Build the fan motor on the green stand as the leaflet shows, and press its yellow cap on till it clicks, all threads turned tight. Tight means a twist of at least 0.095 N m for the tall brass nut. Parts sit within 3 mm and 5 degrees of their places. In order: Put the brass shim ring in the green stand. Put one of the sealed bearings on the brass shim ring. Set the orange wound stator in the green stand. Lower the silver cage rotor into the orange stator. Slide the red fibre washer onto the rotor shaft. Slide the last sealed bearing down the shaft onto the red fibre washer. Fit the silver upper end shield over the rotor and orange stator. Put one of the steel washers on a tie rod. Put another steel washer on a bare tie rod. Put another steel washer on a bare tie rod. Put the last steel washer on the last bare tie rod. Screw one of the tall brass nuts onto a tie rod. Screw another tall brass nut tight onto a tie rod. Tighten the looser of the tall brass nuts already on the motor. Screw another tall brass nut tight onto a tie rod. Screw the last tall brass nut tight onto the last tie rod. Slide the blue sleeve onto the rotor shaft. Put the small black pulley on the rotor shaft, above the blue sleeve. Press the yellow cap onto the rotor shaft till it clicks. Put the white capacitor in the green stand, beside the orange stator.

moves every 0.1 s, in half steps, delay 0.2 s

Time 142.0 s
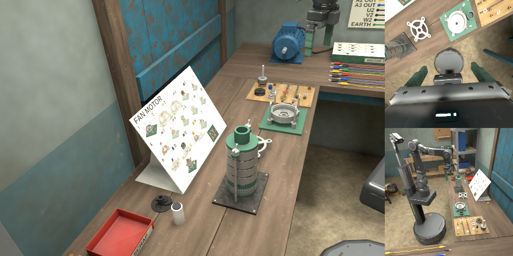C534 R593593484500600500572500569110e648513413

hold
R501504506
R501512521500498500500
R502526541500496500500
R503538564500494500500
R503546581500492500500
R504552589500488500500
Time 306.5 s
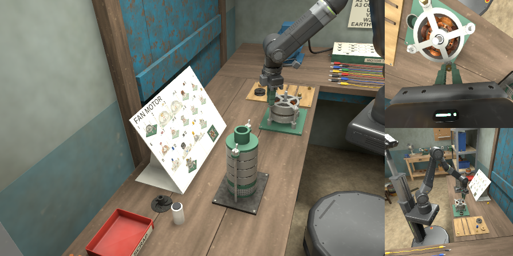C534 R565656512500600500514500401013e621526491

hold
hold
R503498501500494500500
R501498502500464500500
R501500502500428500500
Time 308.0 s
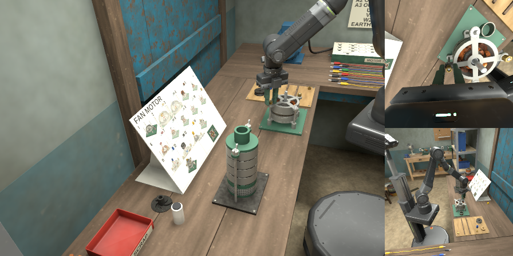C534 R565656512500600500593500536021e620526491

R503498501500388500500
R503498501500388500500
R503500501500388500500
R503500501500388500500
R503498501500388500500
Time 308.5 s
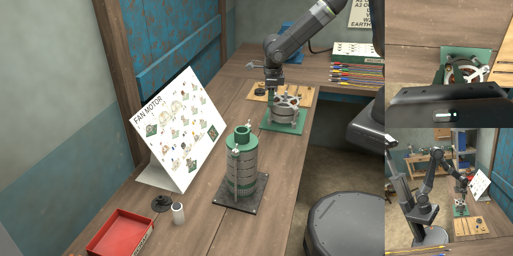C534 R565656512500600500516500599021e620526491

R502498499500388500500
R502498499500388500500
R503500501500388500500
R501498502500388500500
R503498501500388500500
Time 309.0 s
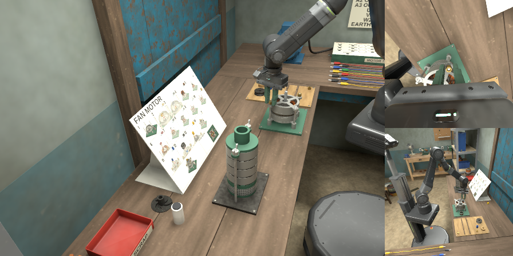C534 R565656512500600500423500564021e620526491

R502498499498388501500
R502500499498390501500
R501500502501398502500
R503498501501412502500
R503498501500446500500
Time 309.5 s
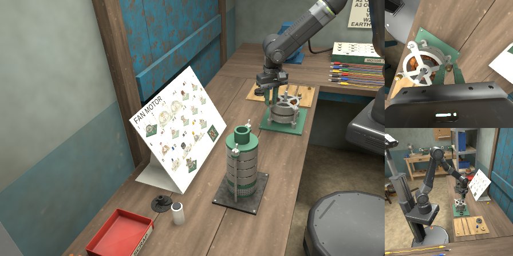C534 R565656512500600500406500467021e620526491

hold
hold
R503498501500500500479
hold
hold
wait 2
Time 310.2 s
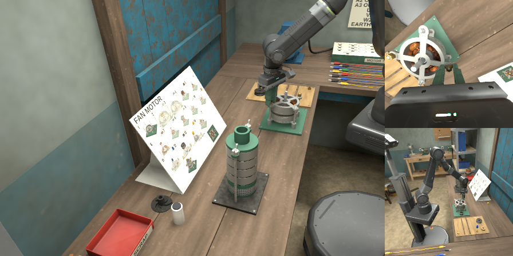C534 R565656512500600500421500438021e620526491

hold
R502498499500506500500
R502498499500538500500
R502498499500572500500
R503498501500596500500
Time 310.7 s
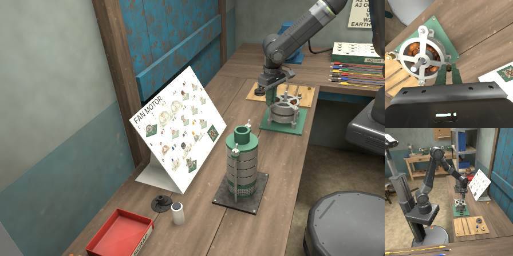C534 R565656512500600500420500440013e620526491

R502498499501606502500
R502498499501610502500
R502498499500612500500
R502498499500612500500
R500498500500612500500
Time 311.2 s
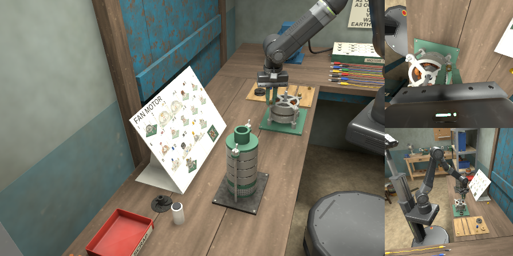C534 R565656512500600500402500520013e620526491

R500498500500612500500
R500498500501612502500
R500498500501612502500
R500498500500612500500
R500498500500612500500
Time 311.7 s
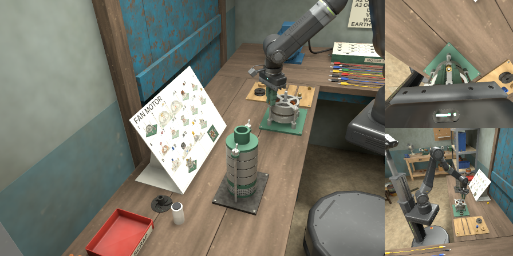C534 R565656512500600500468500595013e620526491

R500498500501612502500
R501498502501612502500
R501498502501612502500
R501498502500612500500
R501498502500612500500
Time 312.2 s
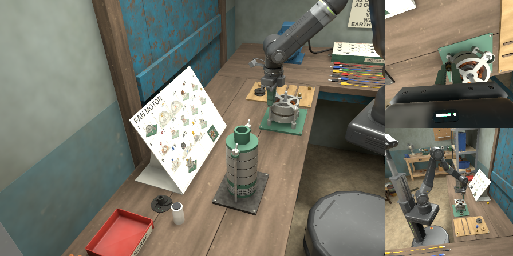C534 R565656511500600500565500576013e620526491

R501498502501612502500
R501498502501612502500
R502498503500612500500
R502498503500612500500
R502498503502612499500
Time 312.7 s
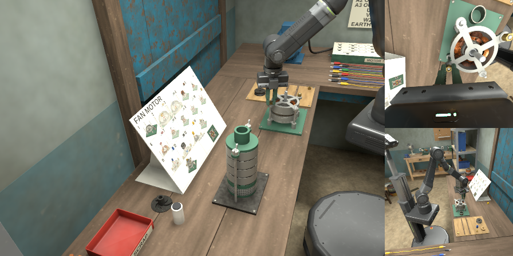C534 R565656511500600500598500482013e620526491

R502498503502610499500
R504498502500602500500
R504496502500588500500
R503496501502554499500
hold
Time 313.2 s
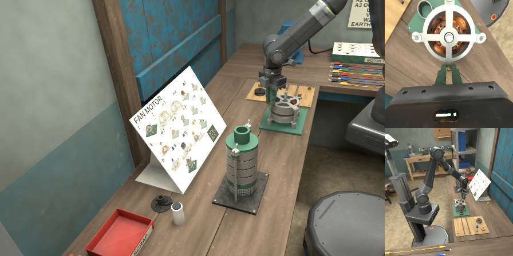C534 R565656512500600499537500407013e620526491

R503496501500502500500
R504496502500500500500
R504496502500500500510
R503496501500500500508
hold
hold
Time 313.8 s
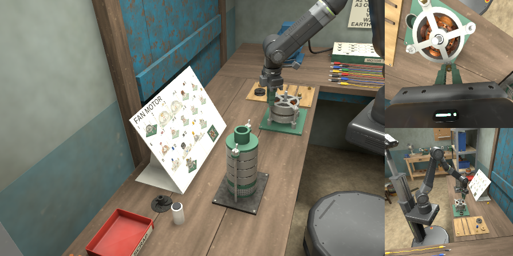C534 R565656512500600500514500401013e620526491

R503500501500494500500
R503500501500462500500
R503500501500428500500
R503498501500404500500
R503498501500394500500
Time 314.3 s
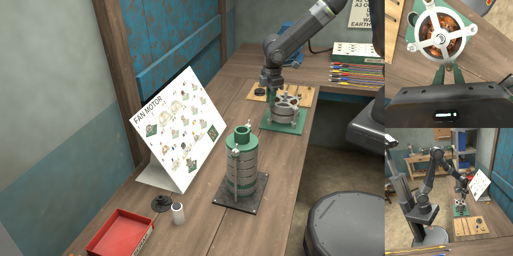C534 R565656512500600500525500403021e620526491

R503498501500390500500
R502498499500388500500
R502500499500388500500
R503500501500388500500
R503498501500388500500
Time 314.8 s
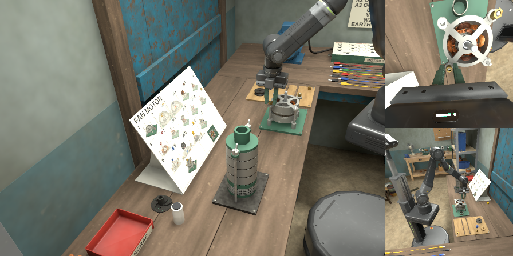C534 R565656512500600500594500465021e620526491

R503498501500388500500
R503498501500388500500
R503498501500388500500
R503498501500388500500
R502500499500388500500
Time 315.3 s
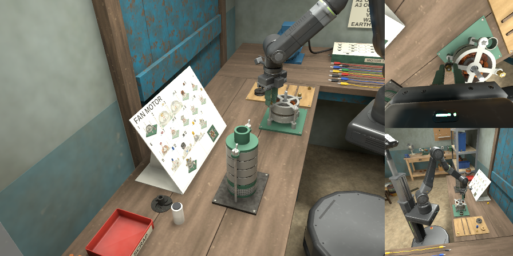C534 R565656512500600500578500563021e621526491

R500500500500388500500
R501498502500388500500
R503498501500388500500
R503498501500388500500
R502500499500388500500
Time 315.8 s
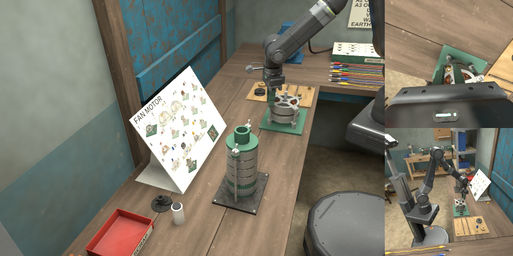C534 R565656512500600500485500599021e620526491

R503500501500388500500
R503498501500388500500
R503498501500388500500
R502498499500390500500
R502498499500390500500
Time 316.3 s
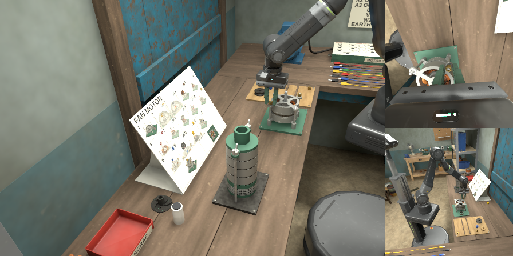C534 R565656512500600500407500537021e620526491

R503498501501396502500
R503498501501412502500
R503498501500448500500
R502500499500480500500
hold
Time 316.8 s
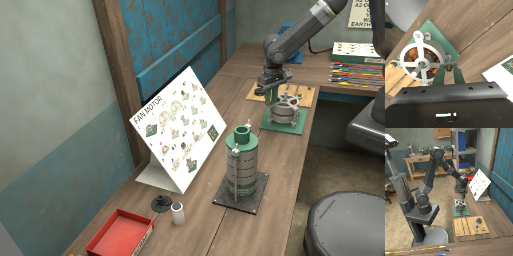C534 R565656512500600500416500446021e621526491

R503498501500500500479
hold
hold
hold
R503500501498506501500
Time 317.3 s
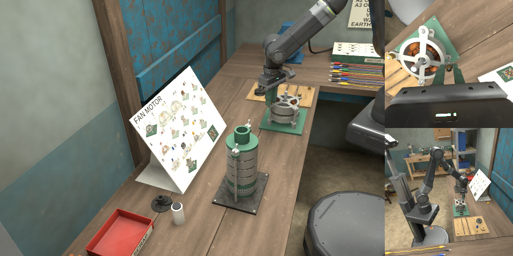C534 R565656512500600500421500438015e621526491

R503500501498538501500
R503500501500572500500
R503500501500596500500
R503500501500606500500
R503500501500610500500
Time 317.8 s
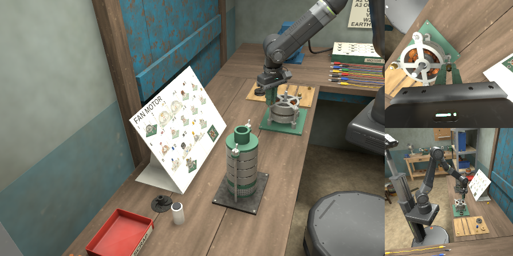C534 R565656512500600500408500462013e621526491

R502500499500612500500
R500500500500612500500
R500498500500612500500
R501498502500612500500
R501498502500612500500
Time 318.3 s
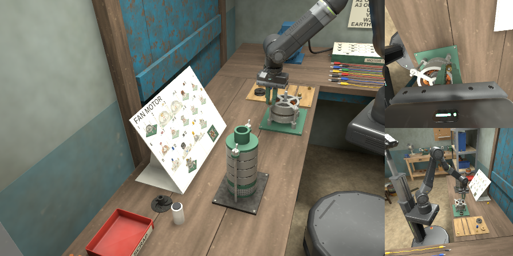C534 R565656512500600500419500558013e621526491

R501498502500612500500
R501498502500612500500
R501498502500612500500
R501498502500612500500
R501498502500612500500
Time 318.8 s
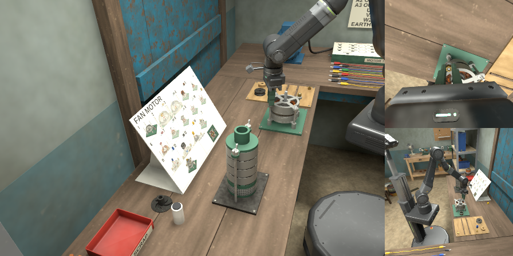C534 R565656512500600500509500600013e620526491

R501498502500612500500
R501498502501612502500
R501498502501612502500
R501498502500612500500
R501498502500612500500
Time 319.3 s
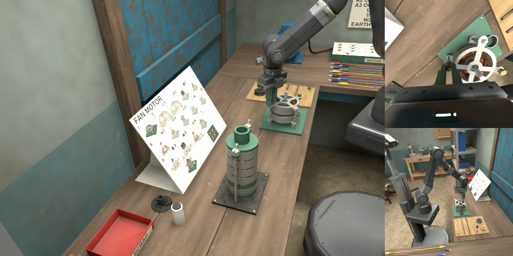C534 R565656512500600500590500543013e620526491

R501498502500612500500
R501498502500612500500
R501498502500612500500
R501498502500610500500
R501498502500602500500
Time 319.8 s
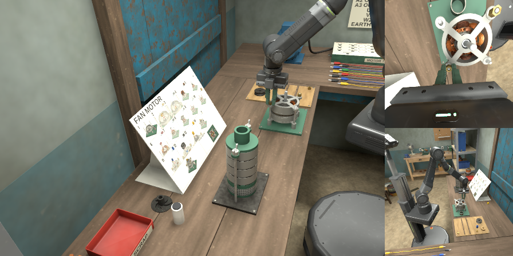C534 R565656512500600500583500444013e620526491

R503498501500590500500
R503498501500554500500
R503498501500520500500
hold
hold
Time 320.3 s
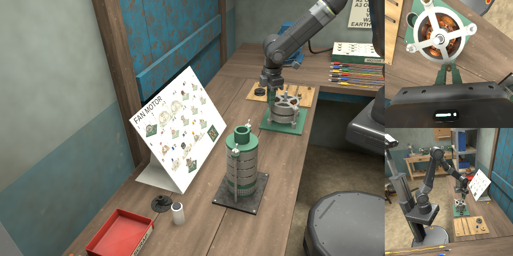C534 R565656512500600500517500401013e620526491

R503498501500498500510
R503498501500498500508
hold
hold
hold
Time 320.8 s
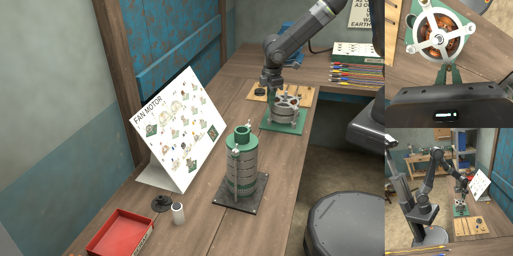C534 R565656512500600500514500401013e620526491

hold
R503498501500494500500
R503498501500464500500
R503498501500428500500
R500498500500404500500
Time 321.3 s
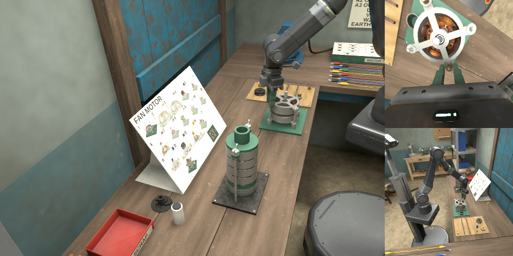C534 R565656512500600500519500402021e620526491

R500498500500394500500
R503500501500390500500
R503500501500388500500
R503498501500388500500
R503498501500388500500
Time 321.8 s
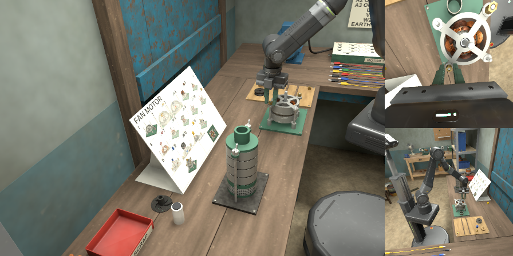C534 R565656512501600500590500456021e620526491

R503498501500388500500
R502500499500388500500
R502500499500388500500
R503498501500388500500
R503498501500388500500
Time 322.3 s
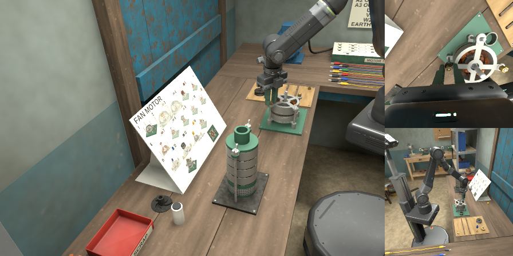C534 R565656512500600501584500555021e620526490

R503498501500388500500
R503498501500388500500
R503498501500388500500
R503500501500388500500
R502500499500388500500
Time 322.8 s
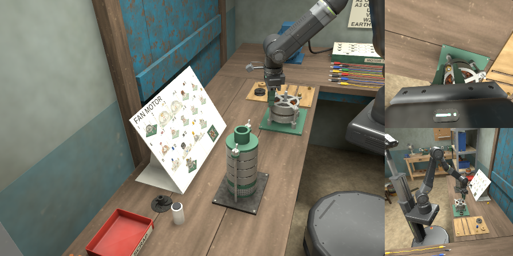C534 R565656512500600500495500600021e621526491

R500498500500388500500
R501498502500388500500
R503498501500388500500
R503500501500388500500
R502498499500388500500
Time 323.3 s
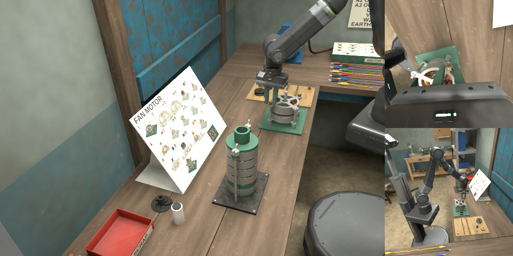C534 R565656512500600500417500555021e620526491

R503498501500390500500
R503498501500398500500
R503500501500412500500
R502500499500446500500
hold
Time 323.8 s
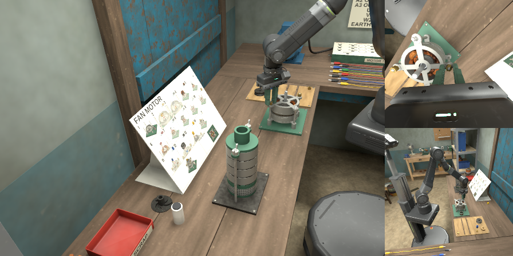C534 R565656512500600500412500452021e620526491

hold
R503498501501500502479
hold
hold
hold
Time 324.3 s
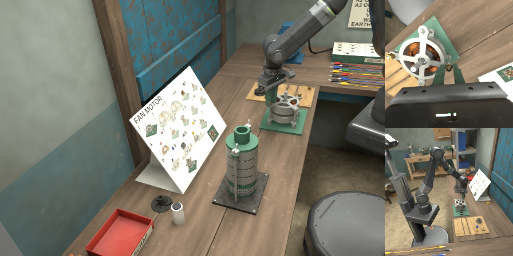C534 R565656512500600500421500438021e620526491

hold
hold
R503498501498506501500
R503498501498538501500
R503498501500572500500
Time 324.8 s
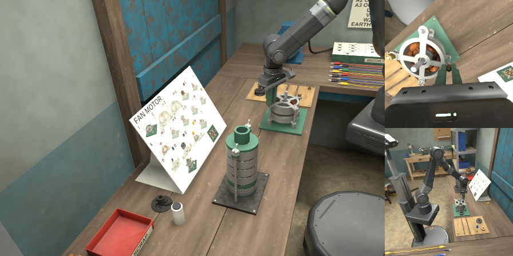C534 R565656512500600500421500438013e621526490

R503498501500596500500
R503498501500606500500
R501498502500610500500
R501498502500612500500
R501498502500612500500
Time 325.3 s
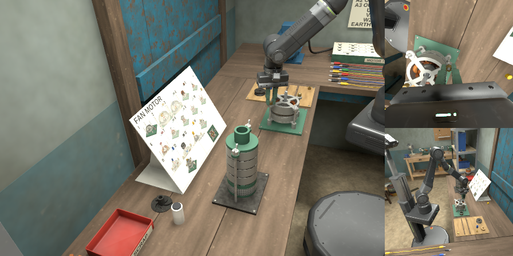C534 R565656512500600500401500510013e621526491

R501498502500612500500
R501498502500612500500
R501498502500612500500
R501498502500612500500
R501498502500612500500
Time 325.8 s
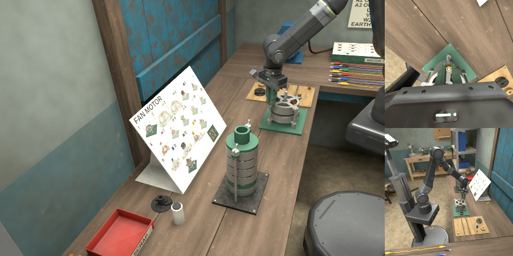C534 R565656512500600500449500586013e620526491

R501498502500612500500
R501498502500612500500
R501498502500612500500
R501498502501612502500
R501498502501612502500
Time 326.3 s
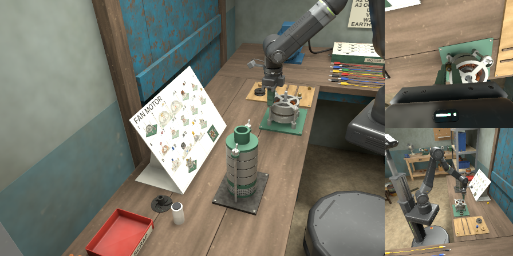C534 R565656512501600500557500582013e620526491

R501498502500612500500
R501498502500612500500
R501498502500612500500
R501496502500612500500
R501496502500612500500
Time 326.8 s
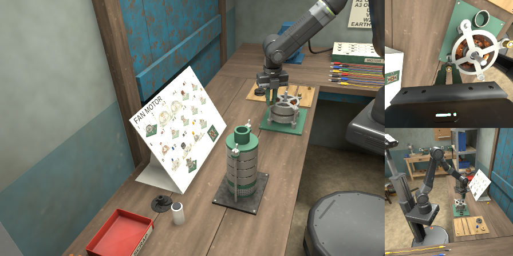C534 R565656512500600500600499492013e620527491

R501496502500612500500
R501496502500610500500
R501496502502602499500
R501496502502588499500
R503496501500554500500
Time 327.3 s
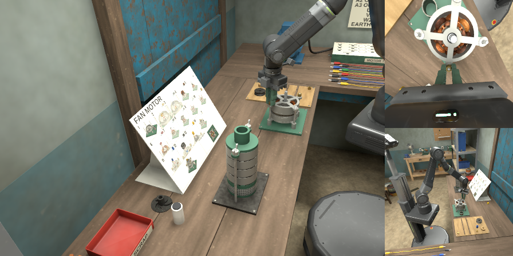C534 R565656512500600499545499411013e620527491

R503496501501520502500
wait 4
R503496501500500500510
R503496501500500500508
hold
hold
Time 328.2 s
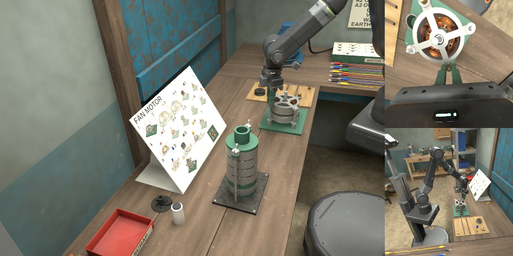C534 R565656512500600500514500401013e620527491

hold
hold
R503500501500480500500
R503500501500444500500
R503500501500414500500
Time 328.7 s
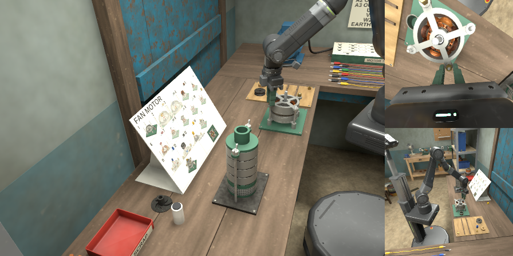C534 R565656512500600500514500401021e620526491

R502498499500398500500
R502498499498392501500
R501498502498388501500
R501498502500388500500
R503498501500388500500
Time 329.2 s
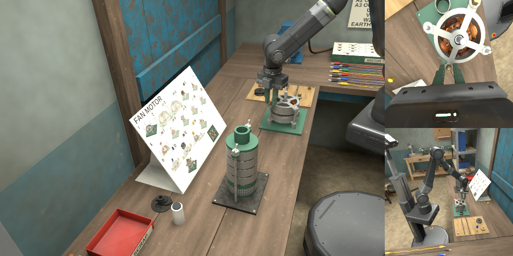C534 R565656512500600500578500438021e620526491

R503500501500388500500
R503500501500388500500
R502498499500388500500
R502498499500388500500
R503498501500388500500
